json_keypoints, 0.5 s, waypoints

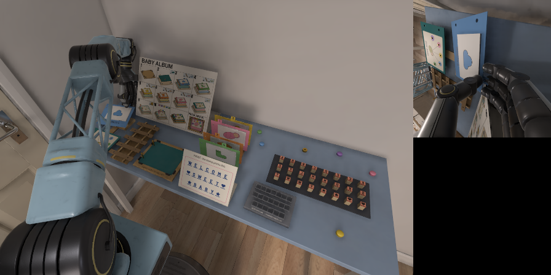R 745 447 865, -46 -6 -88, 88 9 -47, 5, tips 0 -10 175, 30 9 177, 0 18 181, -30 9 177. Base. Camera 51 -281 1540, 63 26 -73, 34 -94 -4
{"arm": {"points": [800.8, 453.8, 971.1, 734.4, 445.8, 870.7, 756.0, 448.1, 859.2], "thumb": [0.0, -10.0, 174.9], "index": [30.3, 9.0, 177.3], "middle": [0.0, 18.0, 180.8], "ring": [-30.3, 8.5, 176.9]}, "base": [0.0, 0.0, 0.000]}

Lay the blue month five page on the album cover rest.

{"arm": {"points": [803.1, 453.8, 976.8, 739.5, 445.6, 874.4, 764.3, 448.2, 862.6], "thumb": [0.0, -11.0, 174.9], "index": [30.3, 10.9, 177.4], "middle": [0.0, 19.1, 181.0], "ring": [-30.3, 9.6, 177.0]}, "base": [0.7, 0.0, 0.000]}
